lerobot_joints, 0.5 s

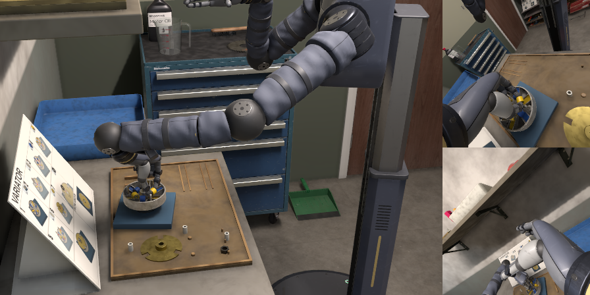R joints 41 13 -36 143 16 -72 106, 427 53 1418, 21 97 -11, 96 -19 19, 96, tips 15 -12 123, 21 106 124, 4 106 125, -13 107 122, -28 104 102. L joints 55 39 -49 45 95 -101 -113, 539 352 998, -5 -3 -100, 39 92 -5, 5, tips 15 -33 124, 16 -61 125, 7 -45 63, -10 -43 56, -22 -42 51. Torso joints 878. Camera 218 1548 1769, 10 -88 -47, -99 -11 0
{"right_j1.pos": 41.2, "right_j2.pos": 13.0, "right_j3.pos": -35.8, "right_j4.pos": 142.8, "right_j5.pos": 16.4, "right_j6.pos": -72.4, "right_j7.pos": 105.9, "right_grip.pos": 100, "right_thumb_x.pos": 15.0, "right_thumb_y.pos": -12.0, "right_thumb_z.pos": 123.1, "right_index_x.pos": 21.1, "right_index_y.pos": 105.6, "right_index_z.pos": 124.2, "right_middle_x.pos": 3.9, "right_middle_y.pos": 106.3, "right_middle_z.pos": 125.3, "right_ring_x.pos": -12.5, "right_ring_y.pos": 106.7, "right_ring_z.pos": 121.6, "right_little_x.pos": -28.1, "right_little_y.pos": 104.3, "right_little_z.pos": 102.2, "left_j1.pos": 55.3, "left_j2.pos": 38.9, "left_j3.pos": -48.9, "left_j4.pos": 44.6, "left_j5.pos": 94.8, "left_j6.pos": -101.1, "left_j7.pos": -112.8, "left_grip.pos": 5, "left_thumb_x.pos": 14.9, "left_thumb_y.pos": -32.8, "left_thumb_z.pos": 123.8, "left_index_x.pos": 15.7, "left_index_y.pos": -61.5, "left_index_z.pos": 125.2, "left_middle_x.pos": 6.9, "left_middle_y.pos": -44.6, "left_middle_z.pos": 62.6, "left_ring_x.pos": -9.8, "left_ring_y.pos": -42.7, "left_ring_z.pos": 56.0, "left_little_x.pos": -21.9, "left_little_y.pos": -41.8, "left_little_z.pos": 50.7, "t1.pos": 877.7}

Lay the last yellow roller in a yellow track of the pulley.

{"right_j1.pos": 41.0, "right_j2.pos": 13.1, "right_j3.pos": -35.9, "right_j4.pos": 142.8, "right_j5.pos": 16.3, "right_j6.pos": -72.2, "right_j7.pos": 105.8, "right_grip.pos": 100, "right_thumb_x.pos": 14.9, "right_thumb_y.pos": -12.0, "right_thumb_z.pos": 123.1, "right_index_x.pos": 21.1, "right_index_y.pos": 105.6, "right_index_z.pos": 124.3, "right_middle_x.pos": 3.9, "right_middle_y.pos": 106.3, "right_middle_z.pos": 125.3, "right_ring_x.pos": -12.6, "right_ring_y.pos": 106.7, "right_ring_z.pos": 121.6, "right_little_x.pos": -28.2, "right_little_y.pos": 104.3, "right_little_z.pos": 102.2, "left_j1.pos": 47.6, "left_j2.pos": 50.3, "left_j3.pos": -42.6, "left_j4.pos": 55.9, "left_j5.pos": 101.7, "left_j6.pos": -87.9, "left_j7.pos": -107.0, "left_grip.pos": 5, "left_thumb_x.pos": 15.1, "left_thumb_y.pos": -33.5, "left_thumb_z.pos": 123.6, "left_index_x.pos": 15.7, "left_index_y.pos": -61.1, "left_index_z.pos": 125.0, "left_middle_x.pos": 6.8, "left_middle_y.pos": -44.7, "left_middle_z.pos": 62.6, "left_ring_x.pos": -9.9, "left_ring_y.pos": -42.1, "left_ring_z.pos": 56.4, "left_little_x.pos": -21.5, "left_little_y.pos": -41.9, "left_little_z.pos": 50.6, "t1.pos": 878.9}
